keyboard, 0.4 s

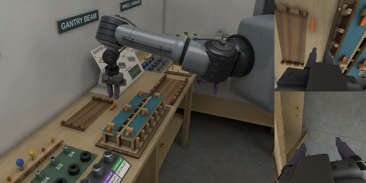R 409 696 1331, 0 100 0, 100 0 0, 94. L -121 585 1088, 1 100 0, 92 -1 -40, 25. Base. Camera 1551, 0 46 89, 100 1 0

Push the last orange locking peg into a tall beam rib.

L> a21 f50 w50
